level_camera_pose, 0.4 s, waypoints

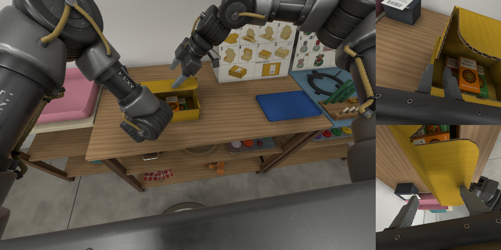R -52 349 466, -59 80 5, 14 17 -97, 79. L -170 461 415, -14 53 83, 98 -3 18, 20. Base. Head -8 55. Camera 569, 0 82 57, 100 0 0
R487587367441580505514517403079 L458615354486553583598497518020 B500500500 E500500

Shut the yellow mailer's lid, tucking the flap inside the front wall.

R487587367441581506514517403079 L446609352490564576598495517020
